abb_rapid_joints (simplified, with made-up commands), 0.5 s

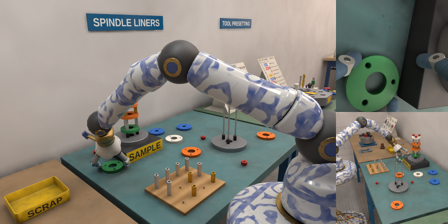R joints -28 57 -9 74 -44 38 155, 710 129 851, 49 -37 -79, -21 -93 31, 85, tips 0 -54 146, 39 23 146, -44 27 147. Torso joints 520. Base. Camera -69 540 1289, 71 -64 -29, -68 -73 -4
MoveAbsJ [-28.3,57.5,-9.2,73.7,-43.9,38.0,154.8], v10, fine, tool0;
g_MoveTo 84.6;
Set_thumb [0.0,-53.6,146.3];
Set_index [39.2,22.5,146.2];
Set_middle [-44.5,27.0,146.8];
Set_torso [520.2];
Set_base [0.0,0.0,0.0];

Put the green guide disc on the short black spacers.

MoveAbsJ [-40.1,49.9,-20.5,93.3,-41.8,29.0,161.7], v200, fine, tool0;
g_MoveTo 68.7;
Set_thumb [0.0,-49.0,146.3];
Set_index [37.3,21.6,146.2];
Set_middle [-39.5,21.9,145.8];
Set_base [0.0,0.1,0.0];
